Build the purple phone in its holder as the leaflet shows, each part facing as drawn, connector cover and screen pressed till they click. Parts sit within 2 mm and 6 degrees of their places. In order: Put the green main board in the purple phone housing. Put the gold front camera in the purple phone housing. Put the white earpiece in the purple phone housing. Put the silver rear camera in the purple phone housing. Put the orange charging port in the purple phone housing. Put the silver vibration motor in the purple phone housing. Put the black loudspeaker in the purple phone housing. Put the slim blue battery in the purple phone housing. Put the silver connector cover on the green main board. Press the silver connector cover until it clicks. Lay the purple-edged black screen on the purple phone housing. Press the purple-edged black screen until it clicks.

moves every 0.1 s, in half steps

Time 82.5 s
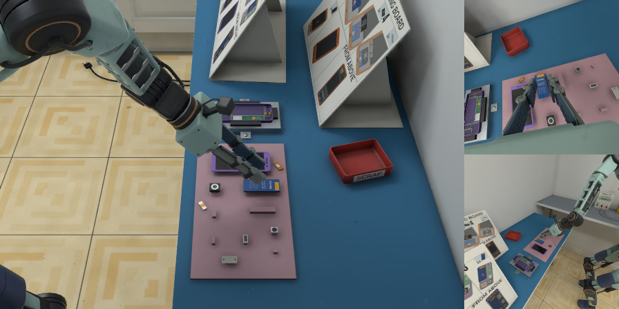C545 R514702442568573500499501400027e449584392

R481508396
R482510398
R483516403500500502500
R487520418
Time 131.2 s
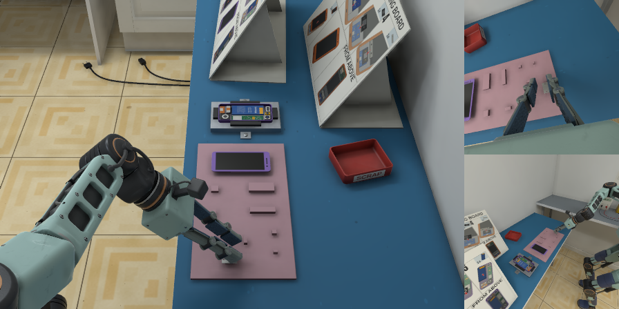C545 R503709402566575501500501400025e438628322

R499512494
hold
hold
hold
R498508500
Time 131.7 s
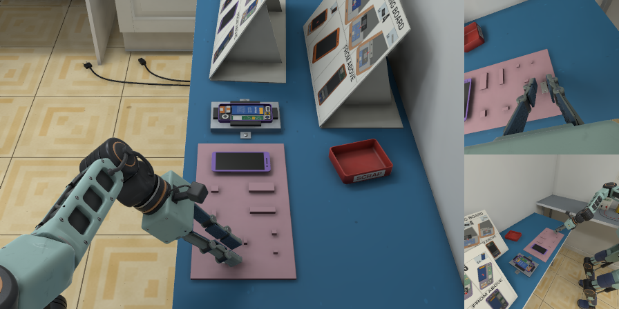C545 R502710402566575500500501400025e437629321

R496514499
R498512500
R498508500
R498506500
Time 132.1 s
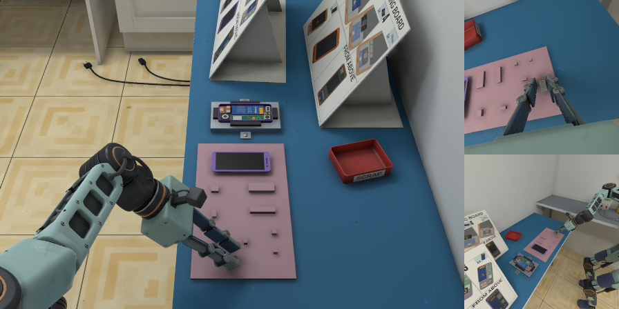C545 R502712401566575500500501400025e438630321

R500504502
hold
hold
hold
R500500498500500500488
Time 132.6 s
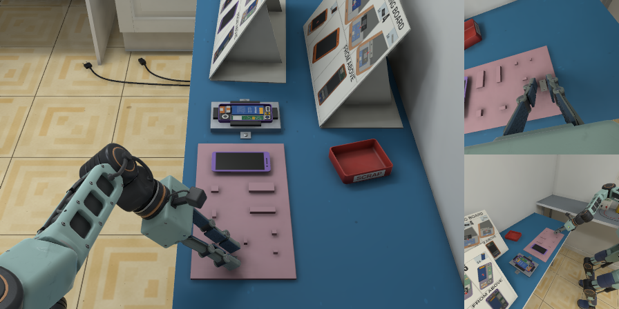C545 R502713402566575500500501400025e438631322

hold
hold
hold
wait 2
R501484506e502498502
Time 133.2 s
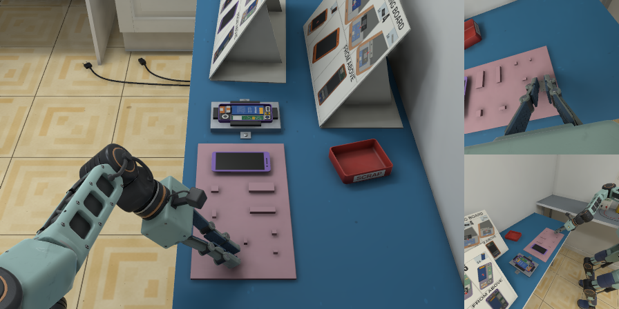C545 R502713401566575500500501400016e438631321

R501468515
R506462540
R512462568e550486555
R516470591e564498577
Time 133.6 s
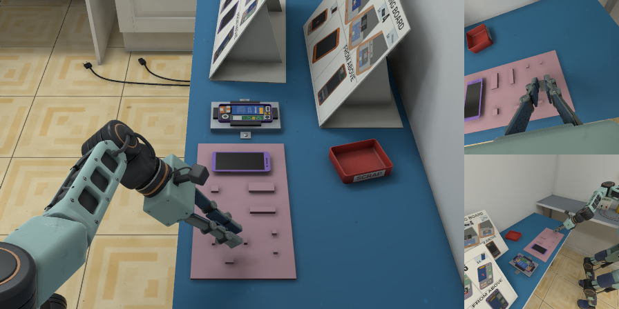C545 R503705410566575500500501400016e443627328

R516478601e566502587
R515486605e562508595
R517490606e555512597
R517494604e547512598
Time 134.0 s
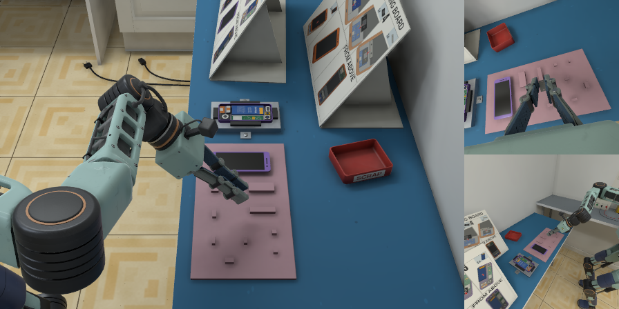C545 R507701433566575500499501400016e457629348

R515496605e540512600
R515498603e532510601
R517500606e525510603
R517500606e518512600
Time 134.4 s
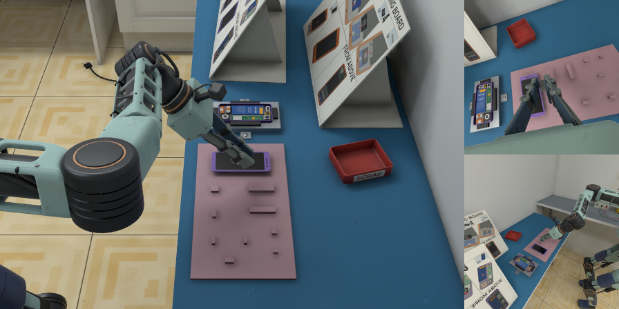C545 R510701453566575500499501400016e464631371

R515502605e512514599
R515504603e506516599
R517506604e500514600
R516514601502500500500e494516597
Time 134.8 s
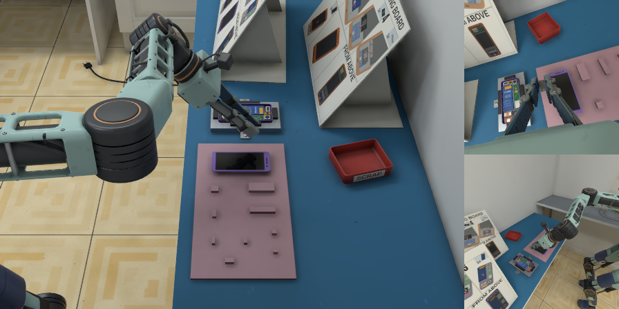C545 R514702479566576500499501400016e465634394

R515514593e487516591
R513520574
R509524557
R506524532e492520531
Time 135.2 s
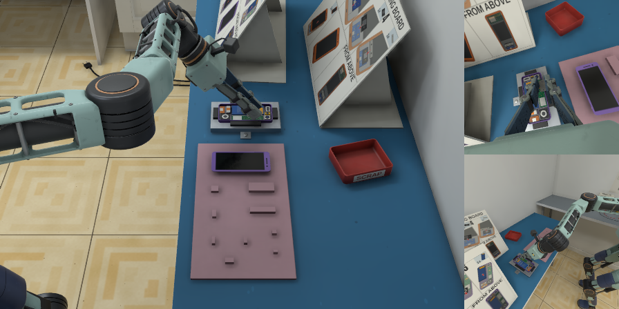C545 R516706497565576500498501400016e462637411

R503522513e496522509
R504514503e500510502
Re501502496
hold
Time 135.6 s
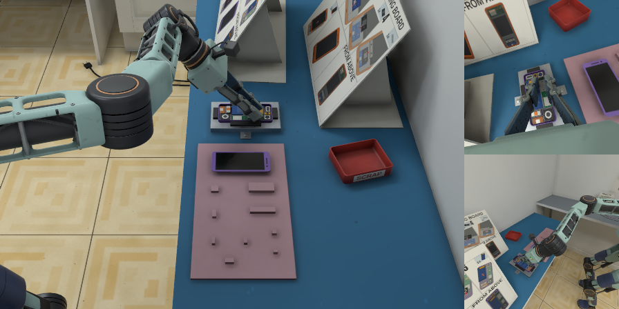C545 R517709499565576501499502400016e462640413

hold
R500500498
R500500498498500500500
hold
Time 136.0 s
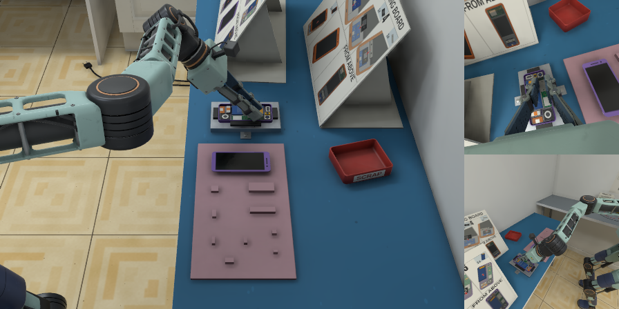C545 R517709498565576501499502400016e462640413

hold
hold
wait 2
R500500500500500500506
hold
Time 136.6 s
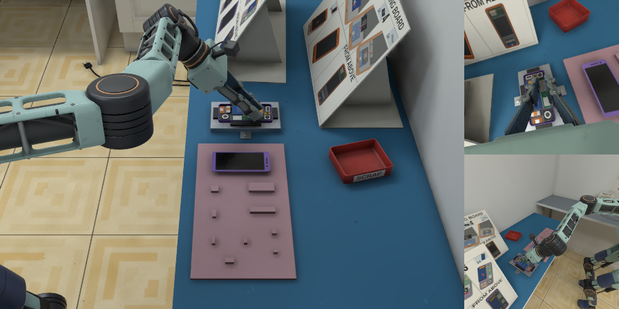C545 R517709498565576500499501400017e462640413

hold
hold
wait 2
R501500504500500500478
R503500507502498498500
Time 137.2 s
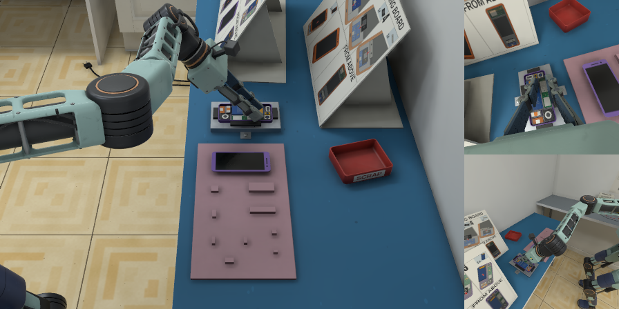C545 R517709499566575501499501400017e462640413

R501500506
R502500500500500500500
hold
R500500500
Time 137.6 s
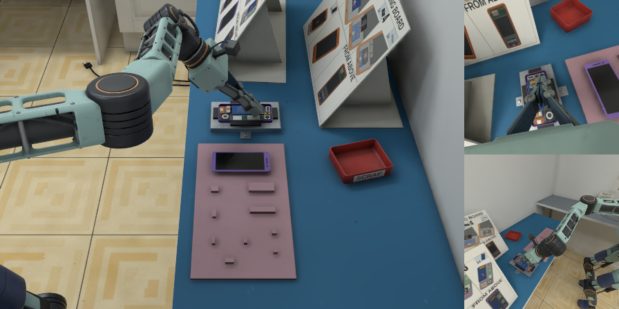C545 R517709499566575501500502400000e462640413

hold
hold
R500506500
R500512500
R500516500
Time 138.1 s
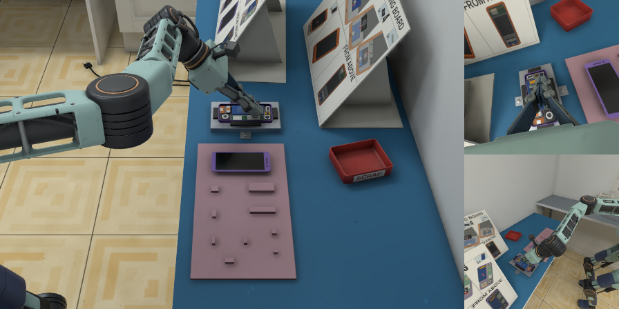C545 R517710499566575501500502400000e461641414

R500516500
R498522500
R498526500
hold
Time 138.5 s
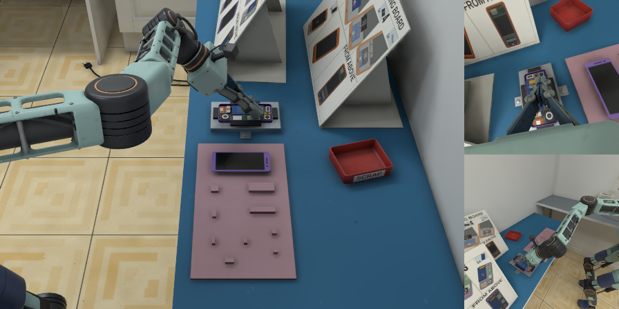C545 R517710499567574501499502400000e461641414

R500526500
hold
R500524500
R500516500e500510500
R500506500e500506498
R500496500e501498496
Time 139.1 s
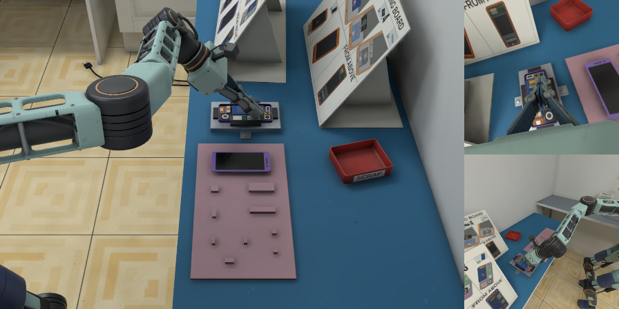C545 R517710499567575501499502400000e461641414

R500486500
R499476496
R497472487
R491472465e511484459
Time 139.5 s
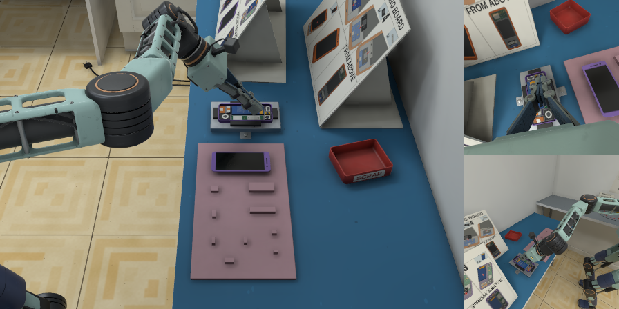C545 R517706498566575501500502400000e462638412

R483474443e515482438
R480486428e514486431
R481498426e512492431
R482502437498500502500e508496442
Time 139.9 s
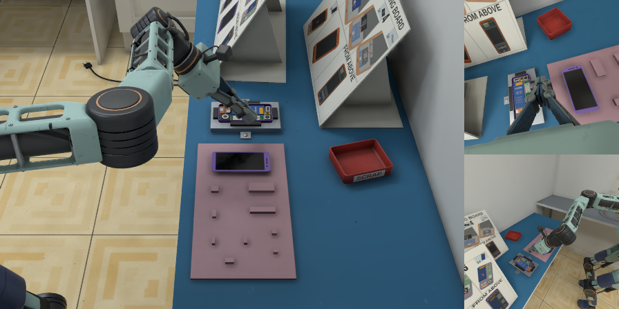C545 R513703486566575502500502400000e465635397

R486506448
R491504465
R494502478
R496502491
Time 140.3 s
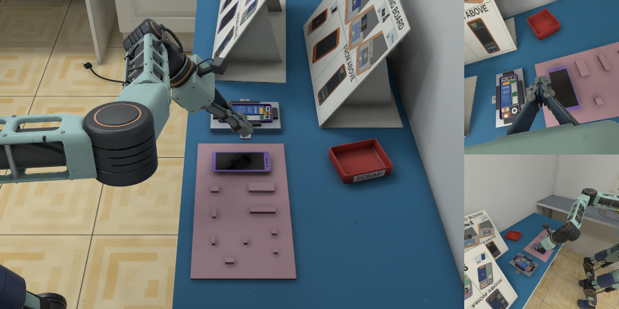C545 R511703476566575501500501400000e466634390

hold
R500500498
hold
R500500498500502500540
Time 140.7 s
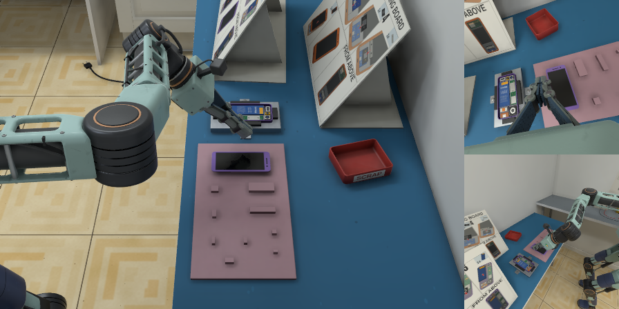C545 R510704475566575501500501400000e466634389

R498502491500500498540
R494504480498500498540
R493508466498500498540e500506469
R491514457499500496540
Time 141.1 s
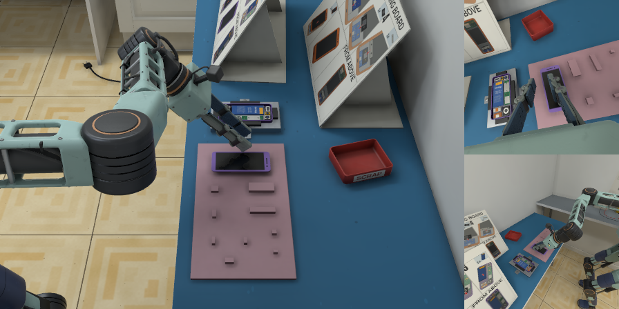C545 R509705470567574500500500400039e466634386

R490520459499500496536
R492522470
R495520483
R498516491
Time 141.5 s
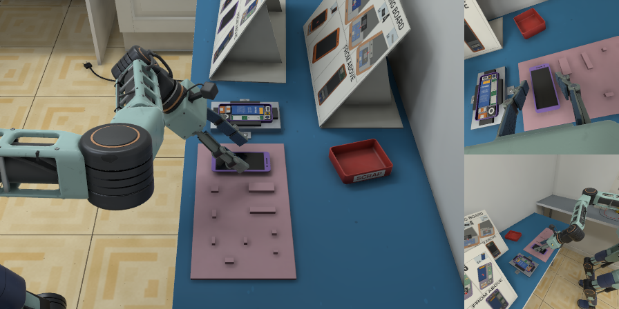C545 R508709464568573500500500400068e465635380

R500508498
hold
hold
hold
R502504502e500508500
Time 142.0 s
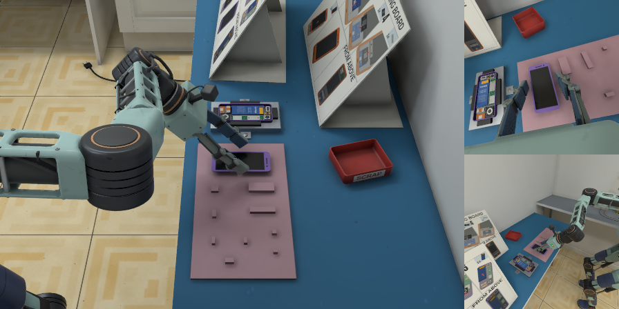C545 R508710464568573500500500400068e465636380

R504508503e500510500
R504510503e500510502
R502506502
R500506500
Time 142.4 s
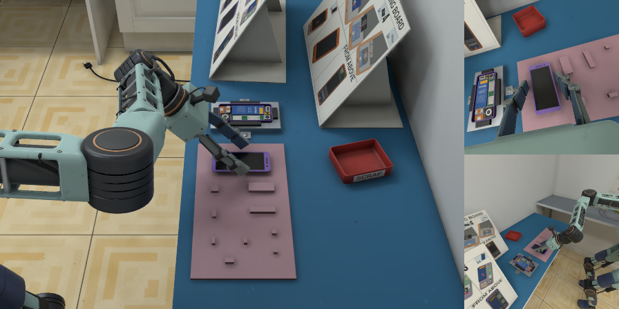C545 R508711464568573500500500400068e465638381

R500504500
hold
hold
R500500500500500500488
hold
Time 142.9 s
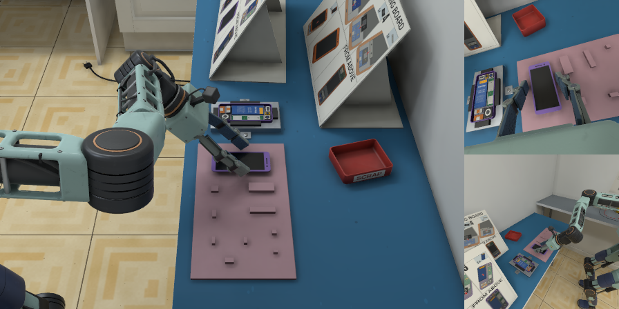C545 R508712464568573500500500400066e465638381

hold
hold
hold
hold
R501484504
